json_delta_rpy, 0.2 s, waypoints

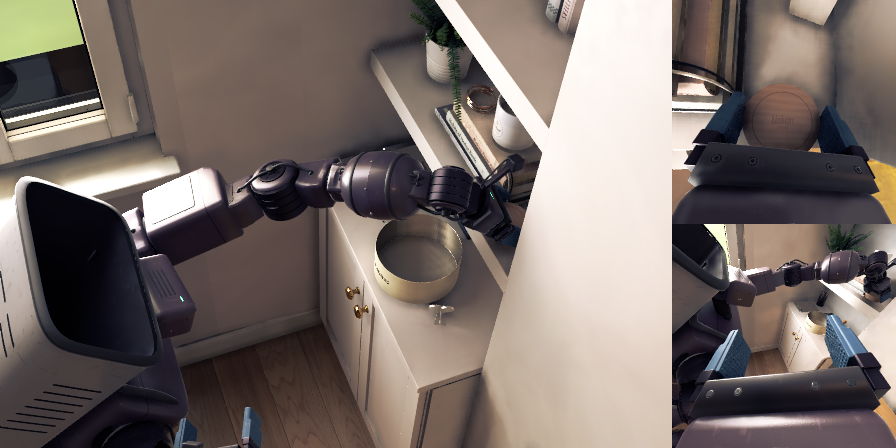R 374 -300 1226, 37 93 -6, 88 -32 36, 94. L 999 -38 1147, 74 -8 -66, -11 -99 -1, 88. Camera 324 -899 2424, 22 59 -78, 94 -35 1

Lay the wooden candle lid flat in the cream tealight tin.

{"right": {"position": {"x": 0.0, "y": 0.5, "z": -0.1}}, "left": {"position": {"x": -33.4, "y": 15.6, "z": 9.0}, "rotation": {"roll": -0.1, "pitch": 0.3, "yaw": -0.9}, "grip": 0.83}}
